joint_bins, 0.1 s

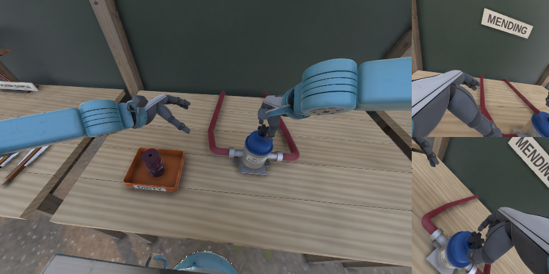R joints 121 40 -112 124 62 -69 87, 485 -129 197, 1 0 -100, 100 9 1, 33, tips 13 13 124, 17 79 126, 6 44 73. L joints 75 62 -78 128 32 -39 118, 505 110 203, 17 -80 -57, -98 -20 -1, 96, tips 15 12 123, 21 -106 124, 4 -106 126. Torso joints 290. Base. Camera 151 10 522, 65 7 -76, 11 -99 0

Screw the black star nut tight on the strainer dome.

131 128 131 127 134 126 124 119 128 128 128 127 128 128 128 128 128 128 128 128 128 128 128 128 255 128 128 128 128 128 128 128 128 128 128 128 128 128
